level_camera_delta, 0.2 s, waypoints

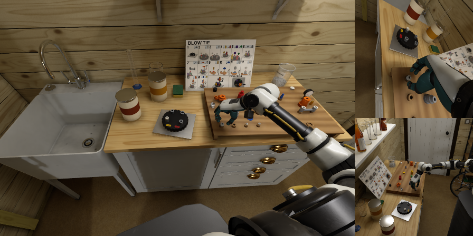R 214 553 476, 0 100 0, -83 0 56, 28, tips 15 25 124, 24 68 125, 6 69 125, -10 41 66, -21 39 59. Base. Head -21 48. Camera 1548, 0 75 67, 100 0 0

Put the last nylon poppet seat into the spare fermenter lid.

R500506500500500500499t500500500i500500500m500500500r500500500l500500500 B500500500
